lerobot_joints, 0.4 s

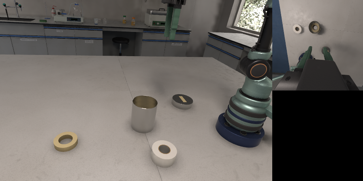R joints 20 -2 87 96 -21, 331 -121 375, 0 0 -100, 1 -100 0, 40. Camera 583 485 488, -21 -86 -47, -98 20 8
{"j1.pos": 20.0, "j2.pos": -2.3, "j3.pos": 86.6, "j4.pos": 95.7, "j5.pos": -20.8, "grip.pos": 50}

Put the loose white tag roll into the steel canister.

{"j1.pos": 10.3, "j2.pos": -1.4, "j3.pos": 99.8, "j4.pos": 81.7, "j5.pos": -14.6, "grip.pos": 0}
